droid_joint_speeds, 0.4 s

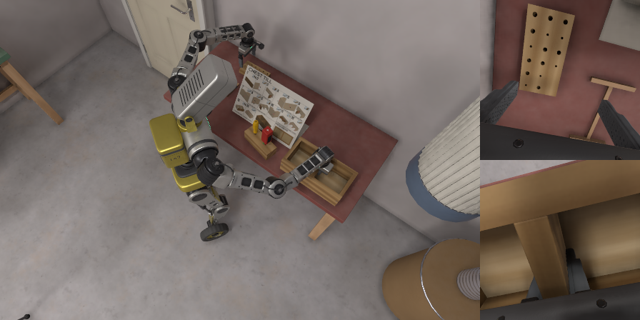R joints 57 25 -47 53 -129 89 165, 579 -265 77, 3 3 -100, -51 86 1, 18. L joints 90 60 -105 58 98 -77 -61, 498 502 156, 0 0 -100, -85 -52 0, 110. Torso joints 476. Base. Camera -4 -742 1580, 14 41 -90, 93 -36 -2

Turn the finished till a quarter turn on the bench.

[0.02, -0.12, -0.06, -0.29, -0.04, -0.09, -0.09, 1.00, 0.00, 0.00, 0.00, -0.01, 0.00, 0.00, -0.01, 0.00, 0.000, 0.000, 0.000, 0.000]
